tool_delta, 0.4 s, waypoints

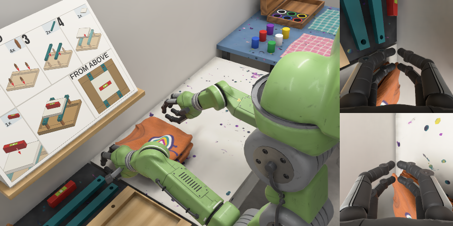R -69 833 1032, -67 57 47, 47 82 -33, 3, tips 19 -10 147, 18 9 146, -18 10 146, -18 -10 146. L -257 833 791, -62 57 53, -43 -82 37, 3, tips 18 9 147, 18 -10 146, -18 -9 146, -18 10 146. Base. Camera 1735, -5 63 77, 100 8 0

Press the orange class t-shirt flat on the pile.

R501492533500500500501t500500500i500501500m500500500r500500500 L501507533501500500501t500500500i500499500m500499500r500500500 B500500500
